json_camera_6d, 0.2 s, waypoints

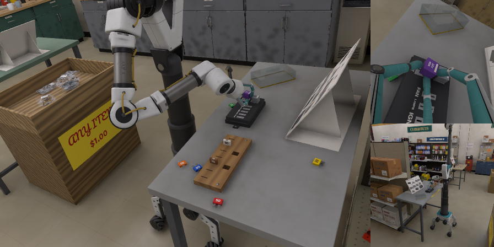R 283 -127 1352, 55 9 83, 79 29 -55, 29, tips 0 -28 199, 1 13 201, -22 -1 203. Base. Camera 1636, -15 -82 -55
{"arm": {"position": [0.283, -0.127, 1.352], "rotation": [0.290, -0.953, -0.092, 0.785, 0.292, -0.546], "gripper": 0.029, "thumb": [0.000, -0.028, 0.199], "index": [0.001, 0.013, 0.201], "middle": [-0.022, -0.001, 0.203]}, "base": [0.000, 0.000, 0.000]}

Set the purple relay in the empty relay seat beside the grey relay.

{"arm": {"position": [0.283, -0.124, 1.357], "rotation": [0.297, -0.951, -0.086, 0.790, 0.296, -0.537], "gripper": 0.036, "thumb": [0.000, -0.038, 0.201], "index": [-0.005, 0.008, 0.200], "middle": [-0.022, -0.003, 0.203]}, "base": [0.000, 0.000, 0.000]}
